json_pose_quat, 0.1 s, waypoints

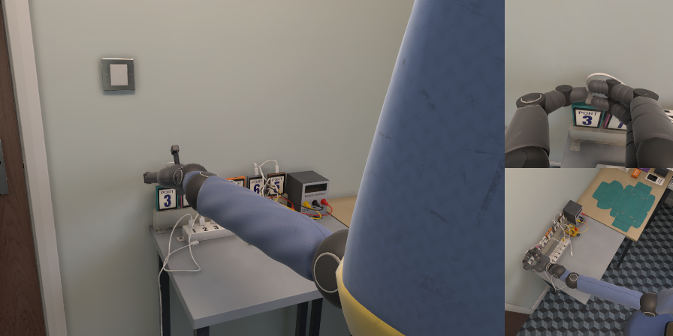R 1085 -319 172, 92 -29 -27, -30 -95 0, 1, tips 0 -13 158, 15 8 158, -15 14 161. Base. Camera 47 349 602, 67 -67 -31, -70 -72 4
{"arm": {"position": [1.085, -0.319, 0.172], "rotation": [0.093, 0.788, -0.122, 0.596], "gripper": 0.001, "thumb": [0.000, -0.013, 0.158], "index": [0.015, 0.008, 0.158], "middle": [-0.015, 0.014, 0.161]}, "base": [0.000, 0.000, 0.000]}

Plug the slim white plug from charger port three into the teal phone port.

{"arm": {"position": [1.085, -0.319, 0.163], "rotation": [0.094, 0.786, -0.120, 0.599], "gripper": 0.000, "thumb": [0.000, -0.005, 0.153], "index": [0.015, 0.005, 0.156], "middle": [-0.015, 0.004, 0.156]}}
